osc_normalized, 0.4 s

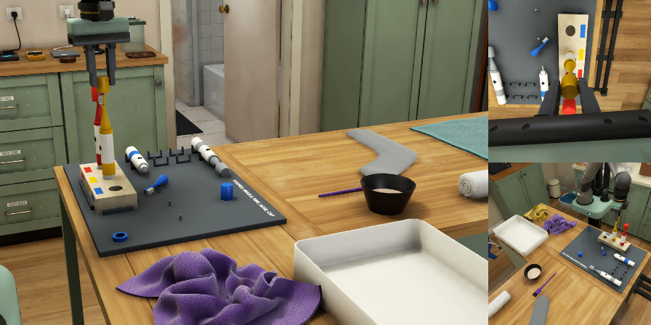R 352 471 256, 0 0 -100, -99 -11 0, 25. Base. Camera 142 -773 524, 36 87 -34, 92 -38 0

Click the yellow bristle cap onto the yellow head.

[-0.009, -0.002, -0.099, 0.000, 0.000, 0.000, 1.00, 0.000, 0.000, 0.000]
